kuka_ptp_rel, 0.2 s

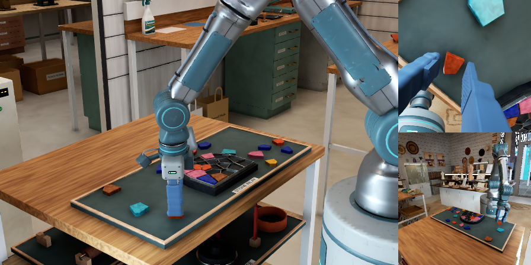R joints -12 31 116 -18 34 -170, 523 47 925, 4 -16 -99, 29 -94 16, 36. Torso joints 210. Base. Camera 134 1070 1516, 29 -89 -35, -95 -30 -1

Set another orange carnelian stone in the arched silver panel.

PTP_REL {A1 0.04, A2 1.12, A3 0.19, A4 -0.69, A5 -1.27, A6 0.77}
